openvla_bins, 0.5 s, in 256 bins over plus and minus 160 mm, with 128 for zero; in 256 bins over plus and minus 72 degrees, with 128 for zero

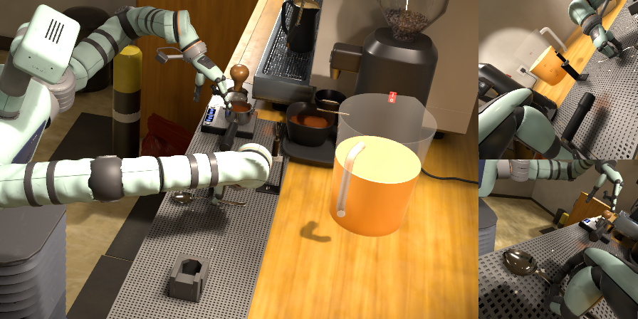R -65 90 1735, -41 77 49, -6 -56 83, 0, tips 15 29 90, 16 44 91, 6 38 54. L -64 -140 1899, 5 88 47, -85 -20 48, 60, tips 13 10 103, 13 -87 104, 5 -37 62. Camera 1050, 9 -83 -55

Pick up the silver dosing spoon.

128 128 128 128 128 128 33 127 124 128 126 136 128 128 127 133 128 128 128 128 128 128 189 128 128 128 128 128 128 128 128 128
